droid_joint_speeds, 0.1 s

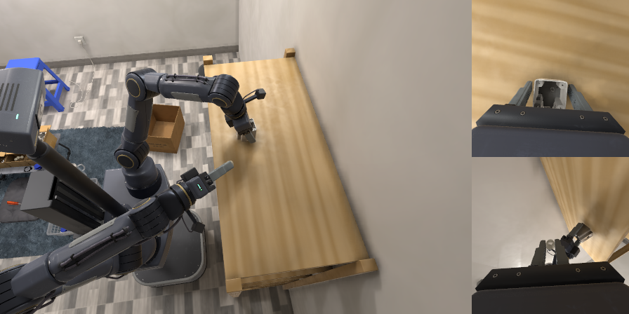R joints 0 -17 23 106 26 21 -99, 434 -82 1446, 83 54 -15, -38 33 -87, 17. L joints -17 26 21 59 -39 91 35, 532 116 1322, 35 4 -94, 10 -100 0, 72. Torso joints 585. Camera 421 -388 2034, 6 49 -87, 99 -13 0

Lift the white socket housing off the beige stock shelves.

[0.00, 0.00, 0.00, 0.00, 0.00, 0.00, 0.00, 1.00, -0.01, 0.02, 0.00, -0.02, -0.01, 0.03, -0.01, 0.70, 0.000]
